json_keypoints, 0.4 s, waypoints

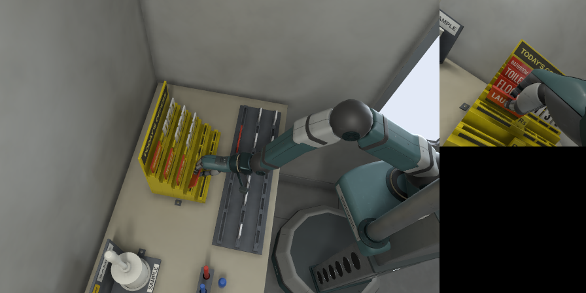R 288 625 110, 12 52 -85, 42 75 52, 0, tips 15 40 124, 16 56 126, 7 45 63. Base. Camera -200 691 1245, 45 -13 -88, -22 -98 3
{"arm": {"points": [273.8, 562.9, 211.9, 283.8, 618.0, 105.3, 292.1, 632.9, 115.6], "thumb": [15.4, 39.9, 124.1], "index": [16.3, 55.7, 125.6], "middle": [6.8, 44.7, 62.6]}, "base": [0.0, 0.0, 0.000]}

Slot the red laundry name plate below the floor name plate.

{"arm": {"points": [265.6, 563.4, 204.9, 279.8, 615.9, 97.5, 287.2, 631.7, 108.1], "thumb": [16.5, 49.6, 120.8], "index": [18.1, 45.0, 121.6], "middle": [6.8, 44.6, 62.4]}, "base": [0.3, 0.0, 0.001]}
